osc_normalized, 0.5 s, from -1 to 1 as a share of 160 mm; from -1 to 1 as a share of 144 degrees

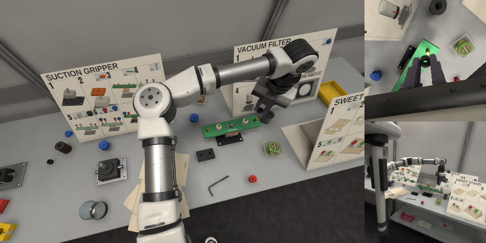R 618 -388 155, 0 1 -100, -71 -71 0, 19. Base. Camera 354 -57 655, 49 -7 -87, -21 -98 -4

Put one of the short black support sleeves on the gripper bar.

[-0.017, 0.009, -0.115, 0.000, 0.000, 0.000, 1.00, 0.000, 0.000, 0.000]
